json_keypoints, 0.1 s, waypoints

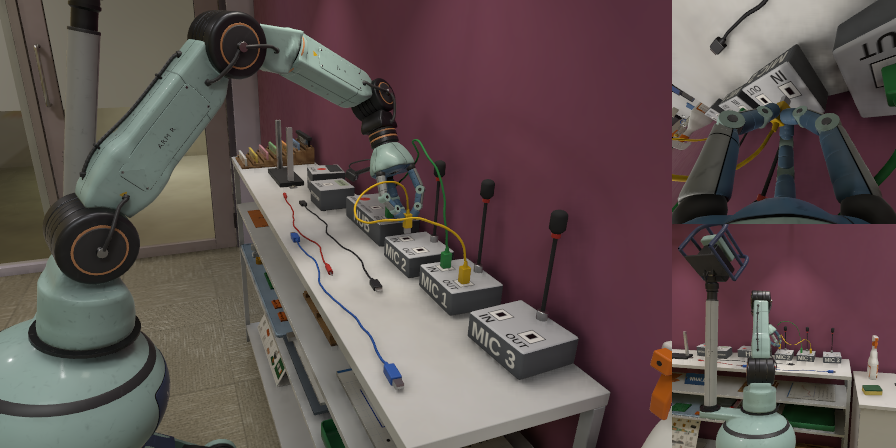R 537 61 97, 11 -49 -86, 92 38 -9, 6, tips 0 -14 147, 3 2 143, -10 10 147. Base. Camera 113 -781 424, 29 89 -35, 95 -31 0
{"arm": {"points": [523.4, 119.3, 201.1, 525.3, 55.7, 98.5, 548.9, 65.5, 96.1], "thumb": [0.0, -14.3, 146.9], "index": [3.3, 2.0, 142.6], "middle": [-10.2, 10.1, 147.2]}, "base": [0.0, 0.0, 0.000]}

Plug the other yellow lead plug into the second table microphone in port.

{"arm": {"points": [522.2, 117.4, 190.7, 526.3, 57.5, 86.4, 545.1, 65.3, 84.6], "thumb": [0.0, -1.5, 140.0], "index": [-4.7, -2.4, 137.3], "middle": [6.4, -3.8, 135.3]}, "base": [0.1, 0.0, 0.000]}
